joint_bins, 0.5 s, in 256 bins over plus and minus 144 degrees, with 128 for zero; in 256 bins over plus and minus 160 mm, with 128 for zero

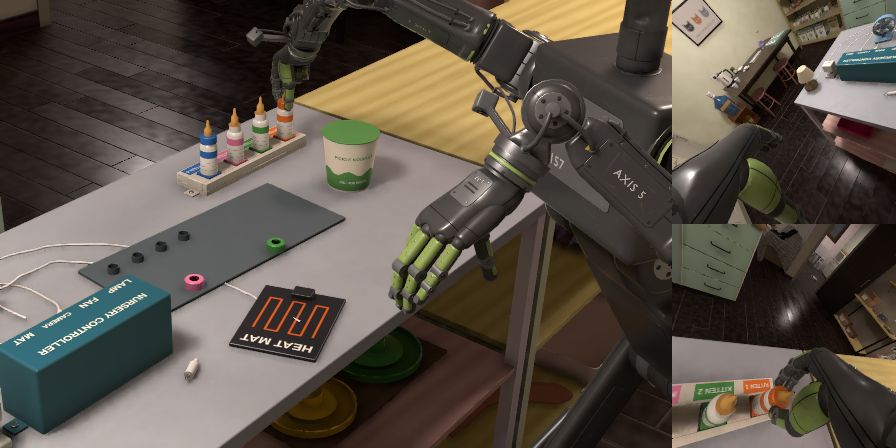R joints -60 146 -64 85 63 16 170, 238 -759 964, 1 -1 -100, -14 -99 1, 25, tips 15 25 125, 24 65 125, 6 66 125, -10 42 56, -22 41 51. L joints 92 57 -57 110 74 -98 46, 483 267 1185, 0 0 -100, -100 0 0, 96, tips 15 12 123, 21 -106 124, 4 -106 125, -13 -107 122, -28 -104 102. Torso joints 447. Base. Camera 1068 1163 1840, -39 -78 -48, -90 43 4

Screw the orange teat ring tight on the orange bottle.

151 117 131 129 120 117 102 108 128 124 128 128 136 128 128 136 128 128 127 133 128 126 132 128 128 128 128 128 128 128 255 128 128 128 128 128 128 128 128 128 128 128 128 128 128 128 128 128 128 128
